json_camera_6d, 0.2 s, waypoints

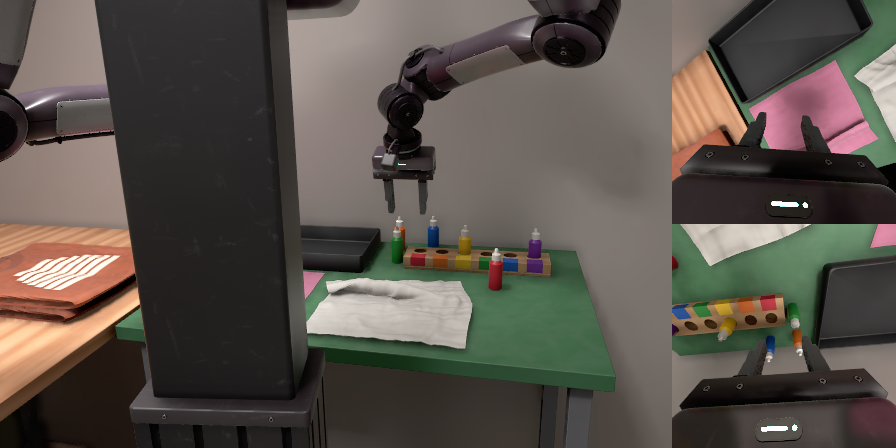R 138 -35 1134, 13 82 55, -96 -4 28, 50. L -171 -28 1068, 8 80 59, 64 41 -64, 50. Base. Camera 416, -4 -96 -29
{"right": {"position": [0.138, -0.035, 1.134], "rotation": [-0.257, 0.567, -0.783, -0.958, -0.044, 0.282], "gripper": 0.050}, "left": {"position": [-0.171, -0.028, 1.068], "rotation": [0.761, -0.430, 0.487, 0.645, 0.413, -0.643], "gripper": 0.050}, "base": [0.000, 0.000, 0.000]}

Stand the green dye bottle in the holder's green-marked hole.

{"right": {"position": [0.121, -0.029, 1.139], "rotation": [-0.257, 0.567, -0.782, -0.958, -0.045, 0.282], "gripper": 0.050}, "left": {"position": [-0.171, -0.028, 1.067], "rotation": [0.761, -0.430, 0.486, 0.645, 0.414, -0.643], "gripper": 0.050}, "base": [0.000, 0.000, 0.000]}
